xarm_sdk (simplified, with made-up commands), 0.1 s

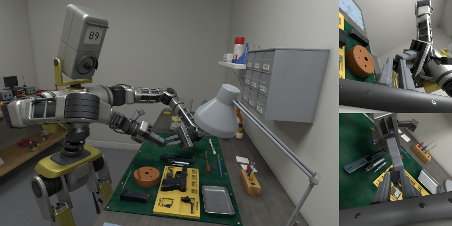R 356 184 1029, 64 59 -49, 72 -24 65, 19. L 381 212 1024, -25 -97 5, -61 20 77, 13. Base. Camera 842 -518 1401, -51 82 -27, 84 54 4
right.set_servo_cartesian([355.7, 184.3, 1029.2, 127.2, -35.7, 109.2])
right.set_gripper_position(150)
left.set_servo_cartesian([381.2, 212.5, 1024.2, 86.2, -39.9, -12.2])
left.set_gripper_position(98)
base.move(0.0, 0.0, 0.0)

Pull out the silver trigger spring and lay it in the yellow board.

right.set_gripper_position(0)
left.set_servo_cartesian([379.6, 207.3, 1024.2, 86.3, -39.9, -12.3])
base.move(-0.1, 0.1, 0.0)
